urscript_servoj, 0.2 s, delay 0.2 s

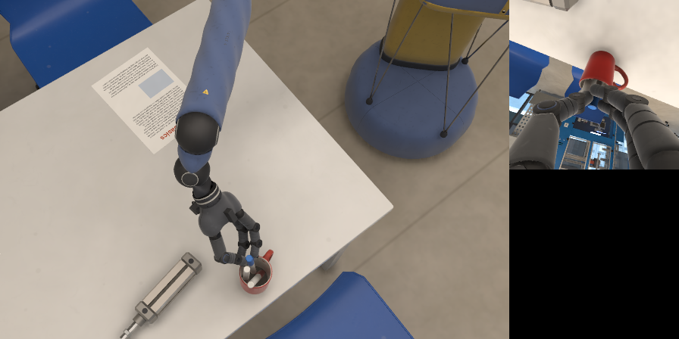R joints 97 57 -101 58 -54 34 -52, 1005 -600 140, 44 50 -75, -86 48 -19, 0, tips 0 -13 176, 15 2 175, -15 17 178. Torso joints 531. Camera 1332 -573 1421, -39 -2 -92, -13 99 3
servoj([1.6891, 0.9892, -1.7643, 1.0045, -0.9468, 0.5990, -0.9118])
rq_move(255)
set_thumb([0.000, -0.013, 0.176])
set_index([0.015, 0.002, 0.175])
set_middle([-0.015, 0.017, 0.178])
set_torso([0.531])

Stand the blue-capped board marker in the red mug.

servoj([1.6813, 0.9895, -1.7625, 1.0035, -0.9399, 0.5980, -0.9123])
set_thumb([0.000, -0.003, 0.172])
set_index([0.015, 0.000, 0.173])
set_middle([-0.015, 0.000, 0.172])
